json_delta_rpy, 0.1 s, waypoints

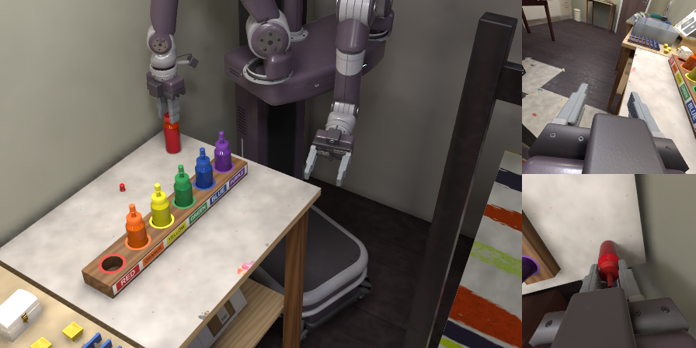R -87 -412 116, 0 0 -100, -98 -21 0, 32. L 347 -251 95, 52 -81 -27, -84 -54 1, 68. Base. Camera 1146 -1083 997, -61 49 -62, 63 78 0

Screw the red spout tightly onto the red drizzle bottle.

{"right": {"position": {"x": -0.5, "y": 1.0, "z": -2.3}, "rotation": {"roll": 0.1, "pitch": -0.1, "yaw": -14.9}, "grip": 0.24}, "left": {"position": {"x": -0.3, "y": -0.2, "z": 0.1}, "rotation": {"roll": -0.2, "pitch": 0.2, "yaw": -0.1}}, "base": {"forward": 0.1, "left": -0.2, "turn_left": 0.0}}
